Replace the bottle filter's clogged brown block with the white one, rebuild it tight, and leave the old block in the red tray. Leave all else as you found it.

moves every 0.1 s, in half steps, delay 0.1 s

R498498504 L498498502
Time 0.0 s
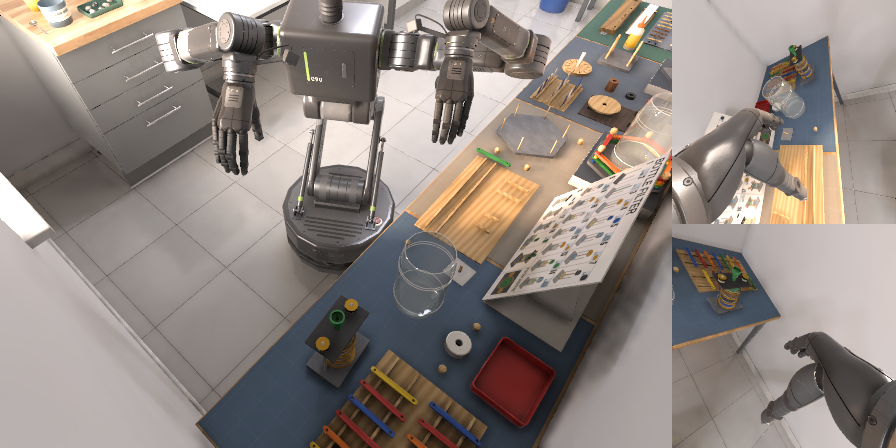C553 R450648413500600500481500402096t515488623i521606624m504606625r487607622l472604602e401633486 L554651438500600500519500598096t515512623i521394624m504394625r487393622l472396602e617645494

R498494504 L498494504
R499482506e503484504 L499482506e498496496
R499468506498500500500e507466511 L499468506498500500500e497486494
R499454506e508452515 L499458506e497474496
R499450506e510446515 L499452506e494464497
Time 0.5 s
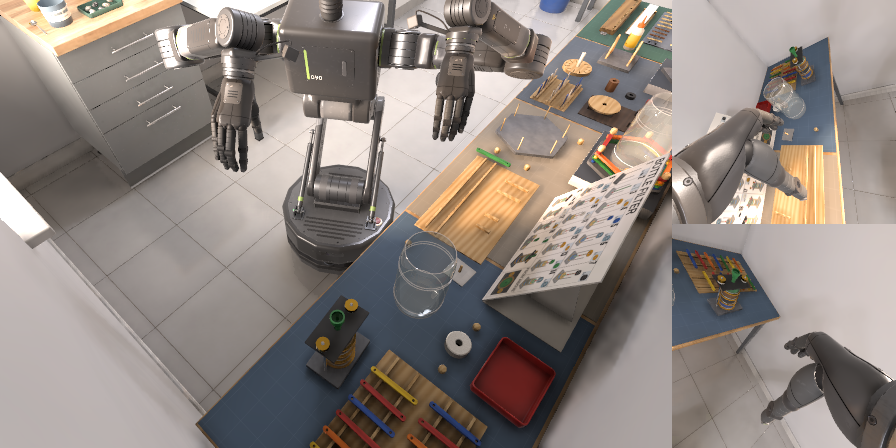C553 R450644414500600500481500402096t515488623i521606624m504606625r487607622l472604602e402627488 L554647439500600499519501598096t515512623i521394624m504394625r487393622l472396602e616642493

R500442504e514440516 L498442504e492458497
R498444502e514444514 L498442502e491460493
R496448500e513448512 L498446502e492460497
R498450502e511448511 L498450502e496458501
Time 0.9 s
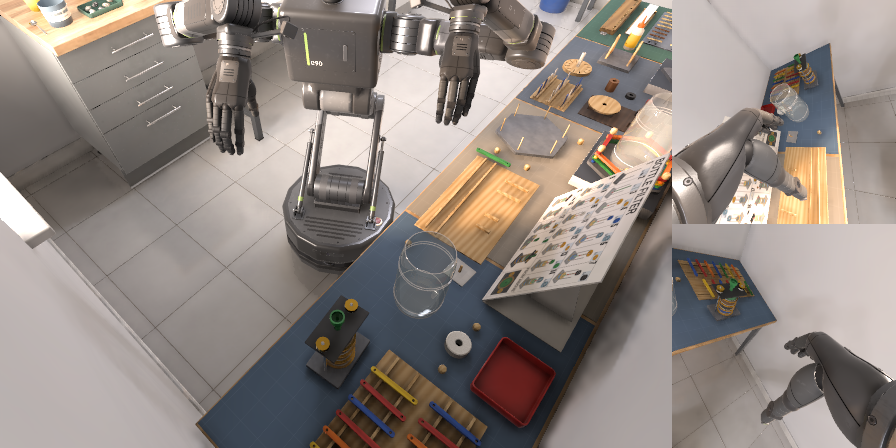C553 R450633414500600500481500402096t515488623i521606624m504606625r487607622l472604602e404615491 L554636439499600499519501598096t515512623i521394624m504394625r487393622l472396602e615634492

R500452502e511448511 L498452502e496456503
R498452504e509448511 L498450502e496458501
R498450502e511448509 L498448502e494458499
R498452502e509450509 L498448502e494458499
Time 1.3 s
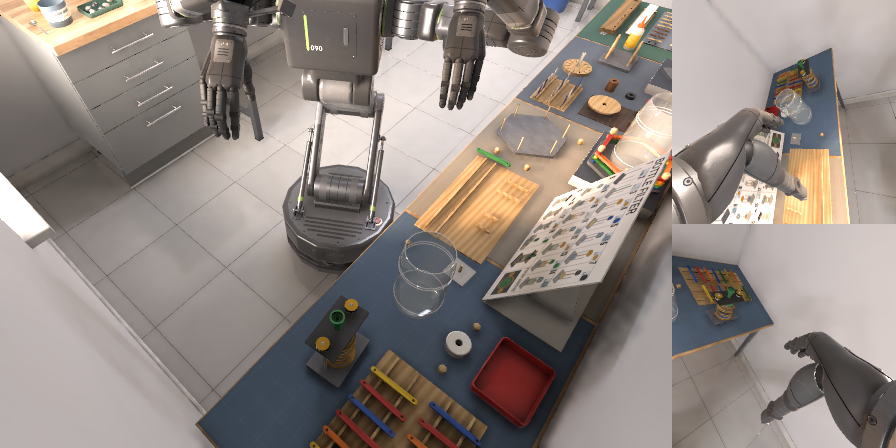C553 R450623414500600500481500402096t515488623i521606624m504606625r487607622l472604602e406604493 L554626439500600499519501598096t515512623i521394624m504394625r487393622l472396602e614625493

R498456502e509452507 L498456502e496460501
R498458502e507454507 L498458502e496462501
R498456502e507454505 L498456502e496462500
R498454502e507452505 L498450502e494460497
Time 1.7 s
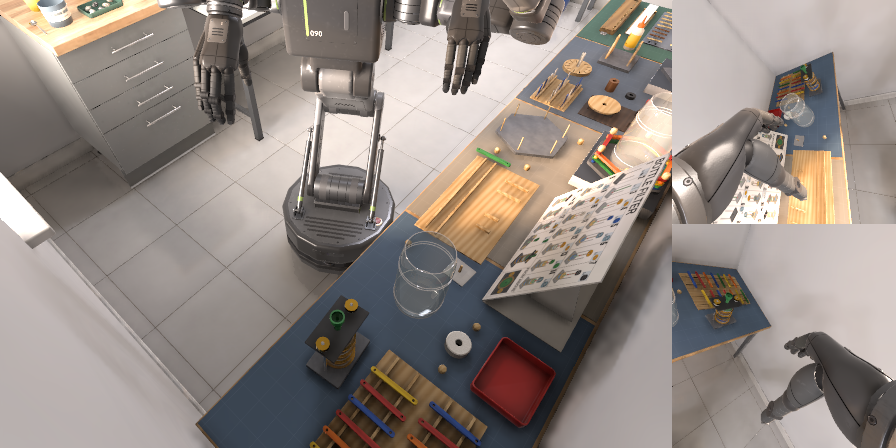C553 R450614414500600500481500402096t515488623i521606624m504606625r487607622l472604602e408595495 L554617439500600500519501598096t515512623i521394624m504394625r487393622l472396602e613617492

R498454502e507452505 L498452502e494462497
R498456502e507454505 L498456502e495464495
R498458502500500500500e508458503 L498460502e495468495
R498462502e506460503 L498462502e495470495
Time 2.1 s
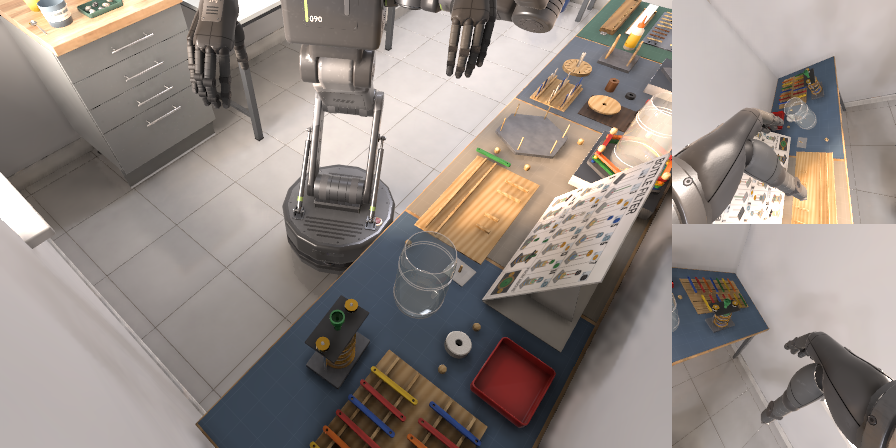C553 R450606414500600500481500402096t515488623i521606624m504606625r487607622l472604602e409586496 L554609439500600500519500598096t515512623i521394624m504394625r487393622l472396602e612610492

R498462502e504460502 L498460502e493470493
R498468502e500462502 L498466502e495474495
R496478501e498470500 L498478502e497482496
L498488502e497494496
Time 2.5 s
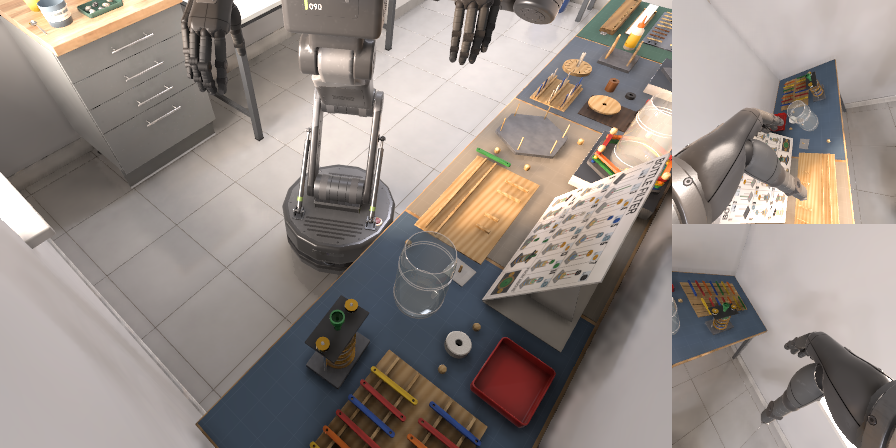C553 R450599413500600500481500402096t515488623i521606624m504606625r487607622l472604602e409578496 L554602438500600499519501598096t515512623i521394624m504394625r487393622l472396602e611605491

hold
hold
R500494504 L498494504500500500500
hold
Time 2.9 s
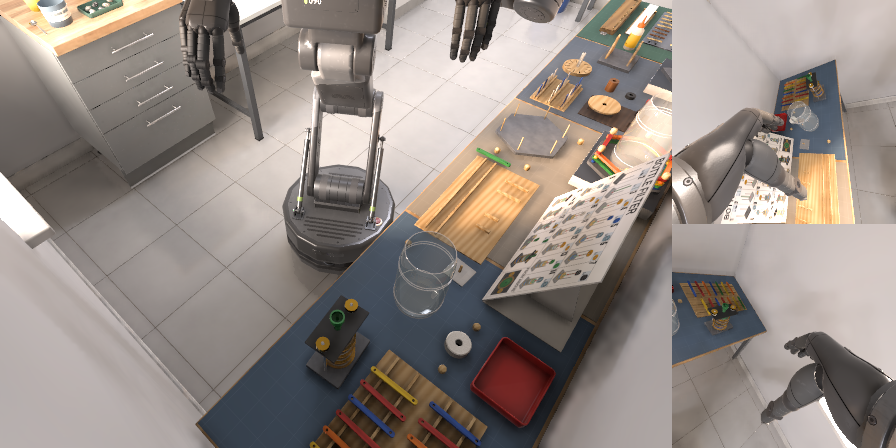C553 R450599413500600500481500402096t515488623i521606624m504606625r487607622l472604602e409578496 L554601438500600500519501598096t515512623i521394624m504394625r487393622l472396602e610605490

L498496504
B502499501
B507498503
B515495506
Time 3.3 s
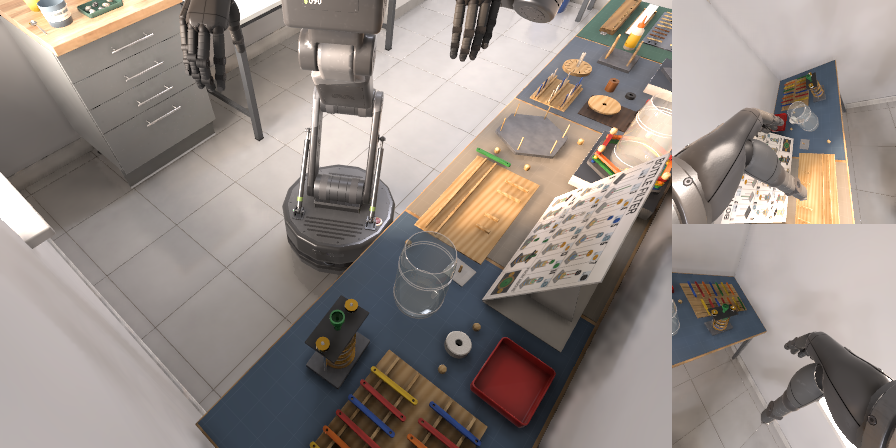C553 R450599413500600500481500402096t515488623i521606624m504606625r487607622l472604602e408578495 L554601438499600500519501598096t515512623i521394624m504394625r487393622l472396602e610605490

B523492509
B530489513
B537487516
B543485518
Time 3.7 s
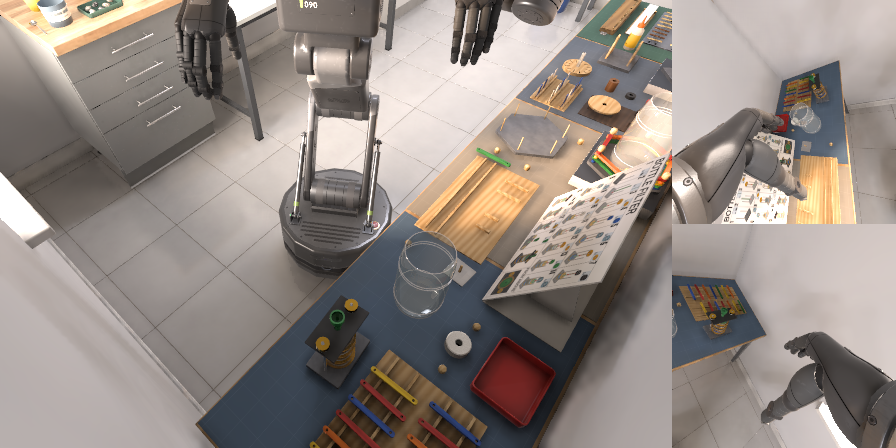C553 R449598403500600500484500401096t515488623i521606624m504606625r487607622l472604602e404578481 L552601431500600499516501599096t515512623i521394624m504394625r487393622l472396602e606605483

B549484520
B554482522
B556481523
B558480525
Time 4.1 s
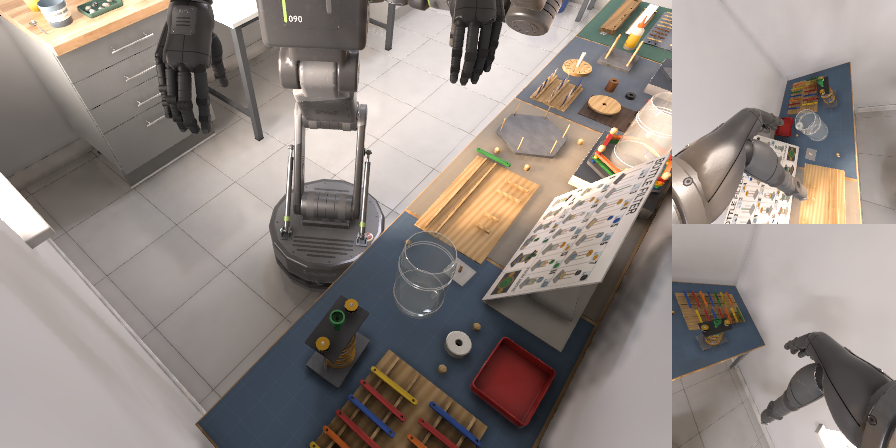C553 R448599380500600500490500400096t515488623i521606624m504606625r487607622l472604602e398578455 L549601414500600500510500600096t515512623i521394624m504394625r487393622l472396602e599605470

B561480526
B561480525
B560480525
B558480524
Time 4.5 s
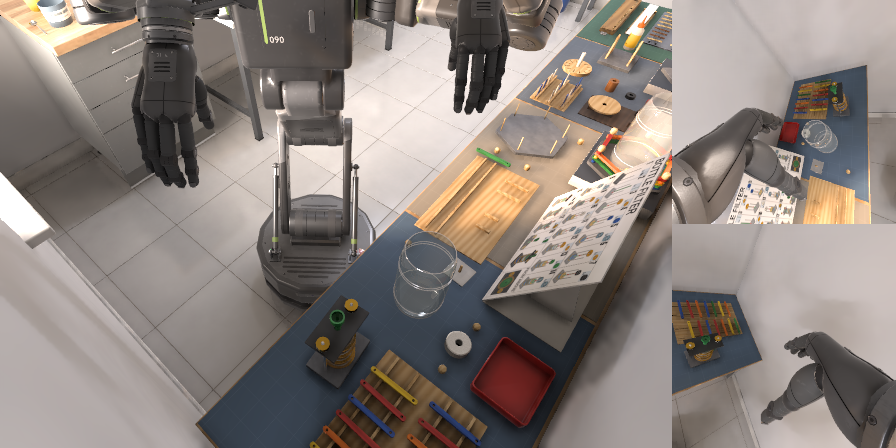C553 R448599353500600500498500400096t515488623i521606624m504606625r487607622l472604602e393578424 L546601395500600500502500600096t515512623i521394624m504394625r487393622l472396602e593605454

R498496508500500500500 B556481523
B552483522
R498496506 B547484520
B541486517
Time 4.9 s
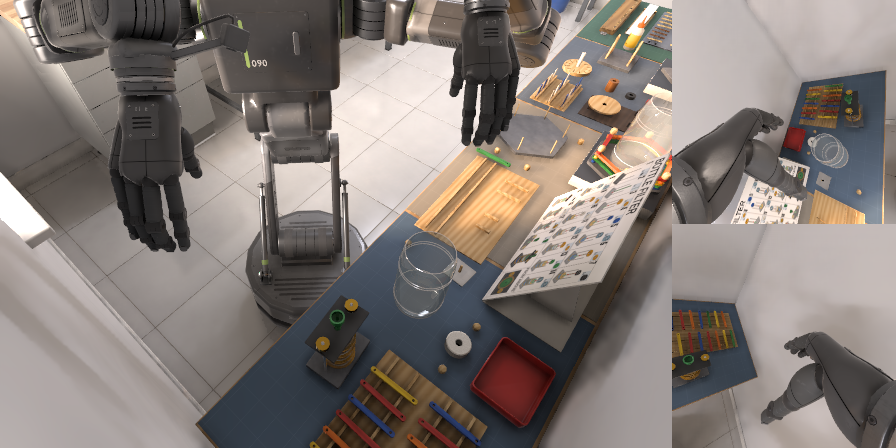C553 R450599328500600500505500400096t515488623i521606624m504606625r487607622l472604602e391578397 L546601377500600500495500600096t515512623i521394624m504394625r487393622l472396602e588605440

B535488515
B528490512
B521492509
B513495505
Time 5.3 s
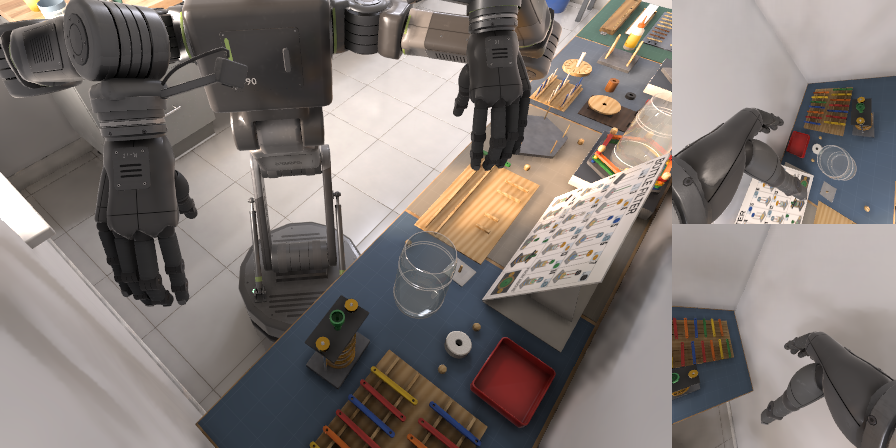C553 R453599314500600500509500400096t515488623i521606624m504606625r487607622l472604602e390578382 L546601366500600500491500600096t515512623i521394624m504394625r487393622l472396602e586605432

hold
hold
hold
hold
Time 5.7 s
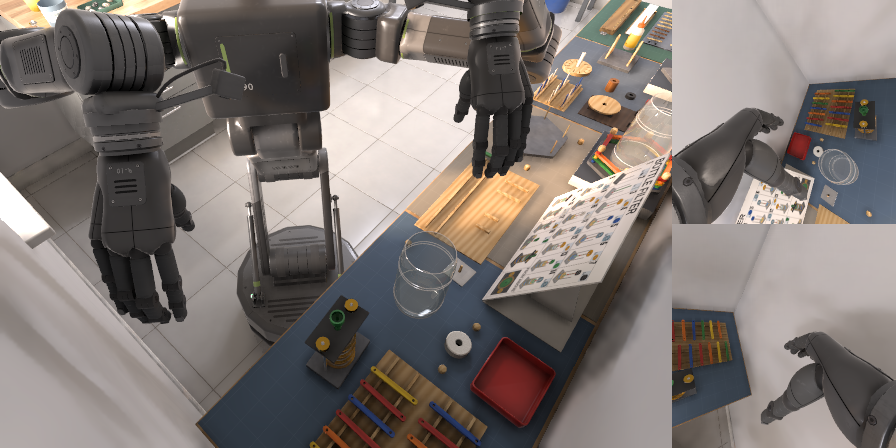C553 R453598313500600500509500400096t515488623i521606624m504606625r487607622l472604602e390578380 L546601366500600499491501600096t515512623i521394624m504394625r487393622l472396602e585605431

hold
hold
hold
hold
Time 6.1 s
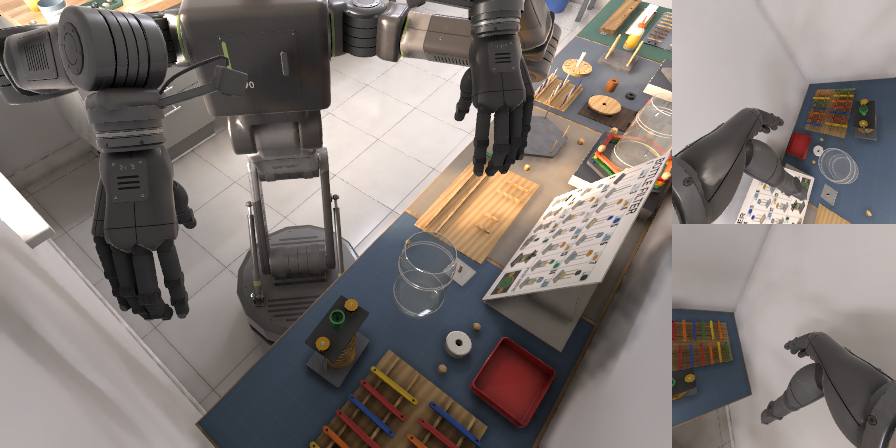C553 R453599312500600500509500400096t515488623i521606624m504606625r487607622l472604602e390578380 L546601365500600500491500600096t515512623i521394624m504394625r487393622l472396602e585605431

hold
R498496506 E499502
E493519
E483547
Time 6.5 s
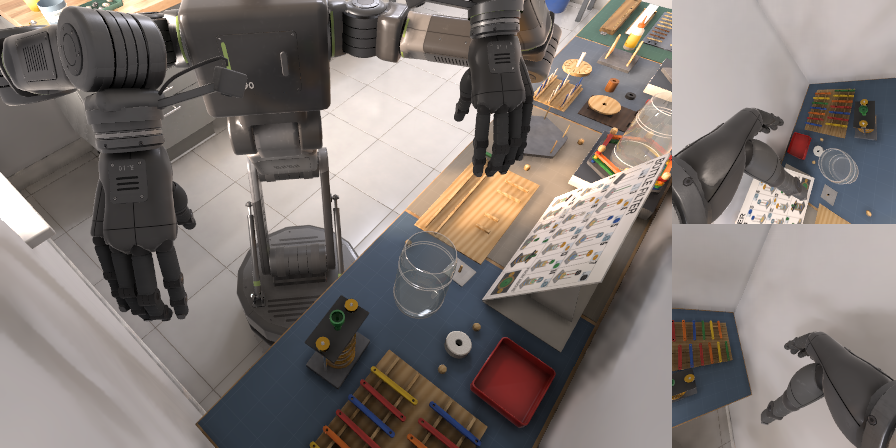C553 R453599312500600500509500400096t515488623i521606624m504606625r487607622l472604602e390578380 L546601365500600499491500600096t515512623i521394624m504394625r487393622l472396602e585605431

E474574
R497500501 L496498500 E470584
E475570
hold
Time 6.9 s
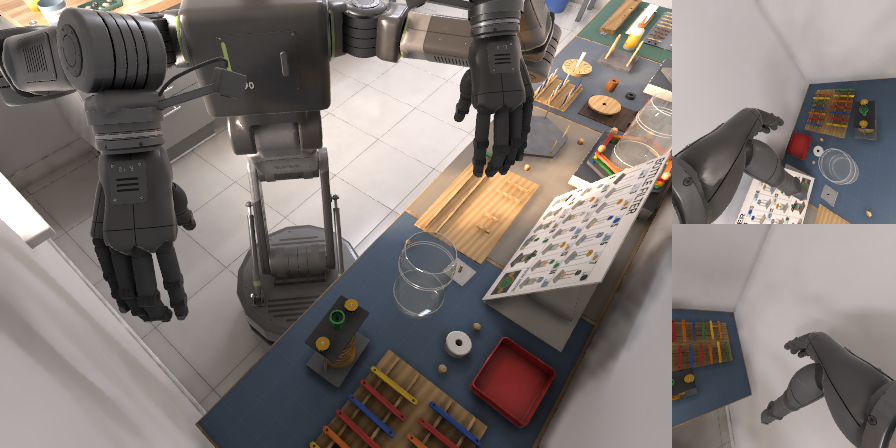C553 R453599312500600500509500400096t515488623i521606624m504606625r487607622l472604602e390578380 L546601365500600500491500600096t515512623i521394624m504394625r487393622l472396602e585605431

hold
hold
hold
hold
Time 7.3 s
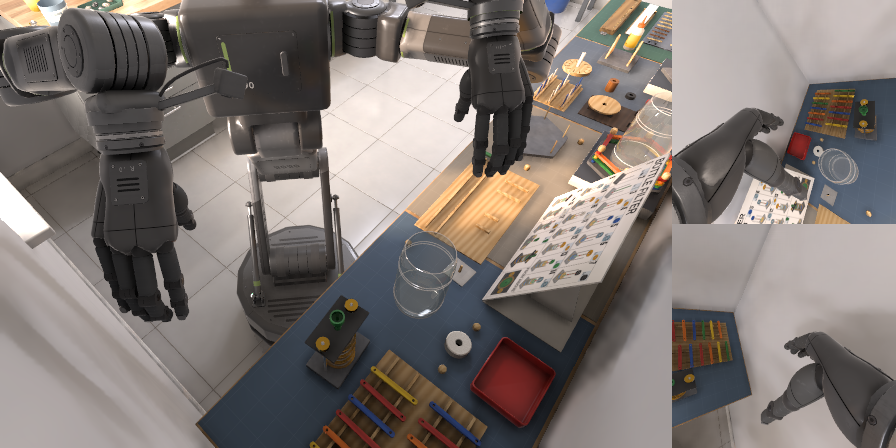C553 R453599312500600500509500400096t515488623i521606624m504606625r487607622l472604602e390578380 L546601365500600500491500600096t515512623i521394624m504394625r487393622l472396602e585605431

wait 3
Li501500500r500507501l500501500
Li502500500m501500500r500533498l502518507
Lm502500500r502562474l505549500
Li502500500r502556453l507563475
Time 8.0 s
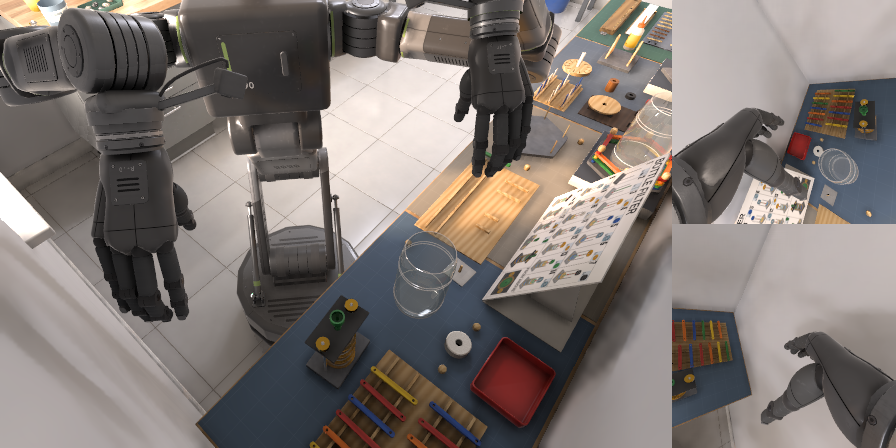C553 R453599312500600500509500400096t515488623i521606624m504606625r487607622l472604602e390578380 L546601365500600500491500600096t515512623i523395624m505394625r487428618l474416609e585605431

Lr503533451l505546453
Lr502508471l503518460
Ll500501479
Ll501500496
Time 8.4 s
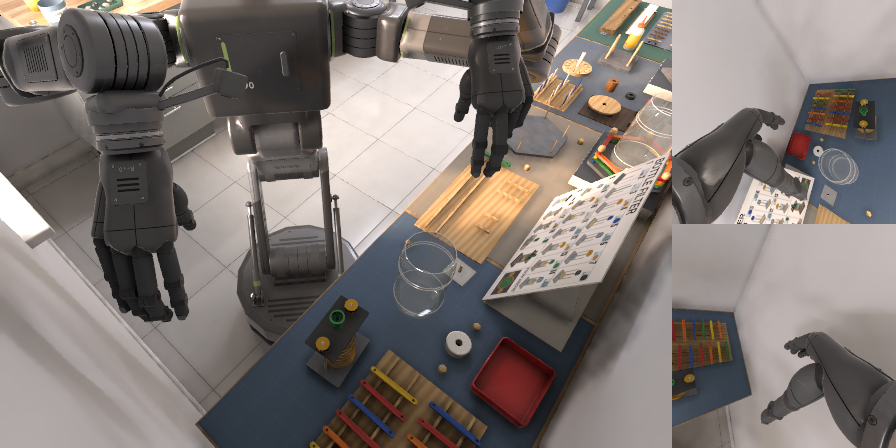C553 R453599312500600500509500400096t515488623i521606624m504606625r487607622l472604602e390578380 L546601365500600500491500600096t515512623i524395624m506394625r490461570l478462563e585605431

Rt504502501i500502499 Lr500499496l501499496
Rt531521502i501510496m500507499r500502499
Rt555551491i503526485m500518496r499512496l498504498 Lr500500498l500500499
Rt556579471i505533477m500532489r497520491l494509493 Lr500500499l500500499
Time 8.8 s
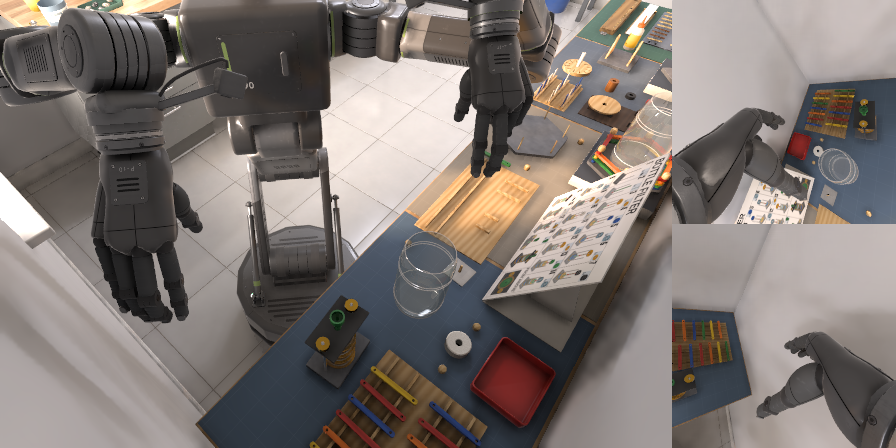C553 R453599312500600500509500400087t558518622i523621617m504618623r487614619l471606601e390578380 L546601365500600500491500600096t515512623i524395624m506394625r490460567l479461560e585605431

Rt522590454i505528477m500537480r496532480l490515487
Rt491570459m501524485r496525482l490516485 Ll500499500
Rt479539477m501511491l493511488
Rt486513494i500503497m500504496r499501499l497503496
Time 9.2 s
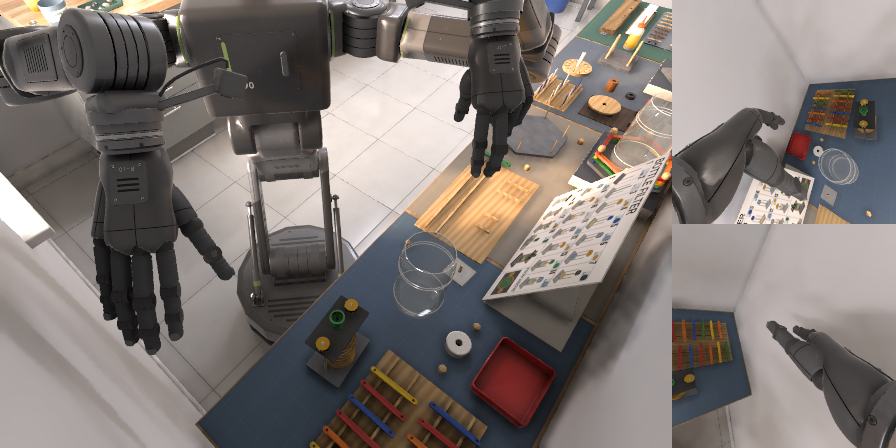C553 R453599312500600500509500400031t565598577i526639602m505648607r483642601l461621588e390578380 L546601365500600500491500600096t515512623i524395624m506394625r490460566l479461560e585605431

Rt493500504i501495504m500483512r501490509l499500500
Rt491491512i502485512m500427517r503453521l502484512
Rt484485516i502476517m501394483r506409499l510440514
Rt477483513i502482512m501414447r506408453l517418483
